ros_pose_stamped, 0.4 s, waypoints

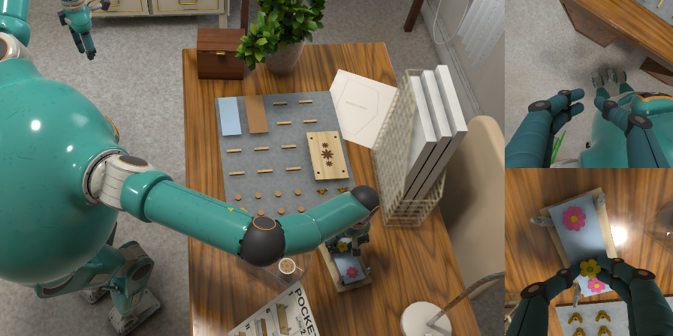R 436 -610 49, 0 -1 -100, -74 67 -1, 22, tips 0 -20 145, 12 20 146, -12 18 146. L 253 149 321, 0 1 -100, -26 -97 0, 14, tips 0 16 146, 12 -14 147, -12 -14 147. Base. Camera -173 -789 1271, 42 35 -84, 70 -71 5
right_pose: {position: {x: 0.4355, y: -0.6095, z: 0.0491}, orientation: {x: 0.403, y: -0.915, z: 0.003, w: 0.001}}
right_gripper: {position: 0.0225}
right_thumb: {thumb_x: 0.0000, thumb_y: -0.0205, thumb_z: 0.1453}
right_index: {index_x: 0.0115, index_y: 0.0196, index_z: 0.1460}
right_middle: {middle_x: -0.0115, middle_y: 0.0185, middle_z: 0.1460}
left_pose: {position: {x: 0.2529, y: 0.1487, z: 0.3207}, orientation: {x: -0.992, y: 0.130, z: 0.002, w: 0.002}}
left_gripper: {position: 0.0135}
left_thumb: {thumb_x: 0.0000, thumb_y: 0.0162, thumb_z: 0.1456}
left_index: {index_x: 0.0115, index_y: -0.0144, index_z: 0.1466}
left_middle: {middle_x: -0.0115, middle_y: -0.0144, middle_z: 0.1466}
base: {forward: 0.0000, left: 0.0000, turn_left: 0.000}

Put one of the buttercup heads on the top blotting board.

right_pose: {position: {x: 0.4355, y: -0.6095, z: 0.0492}, orientation: {x: 0.403, y: -0.915, z: 0.003, w: 0.001}}
right_gripper: {position: 0.0323}
right_thumb: {thumb_x: 0.0000, thumb_y: -0.0260, thumb_z: 0.1454}
right_index: {index_x: 0.0115, index_y: 0.0251, index_z: 0.1461}
right_middle: {middle_x: -0.0115, middle_y: 0.0239, middle_z: 0.1461}
left_pose: {position: {x: 0.2531, y: 0.1484, z: 0.3208}, orientation: {x: -0.992, y: 0.130, z: 0.002, w: 0.002}}
left_gripper: {position: 0.0142}
left_thumb: {thumb_x: 0.0000, thumb_y: 0.0171, thumb_z: 0.1458}
left_index: {index_x: 0.0115, index_y: -0.0155, index_z: 0.1465}
left_middle: {middle_x: -0.0115, middle_y: -0.0155, middle_z: 0.1465}
base: {forward: 0.0000, left: -0.0001, turn_left: 0.000}
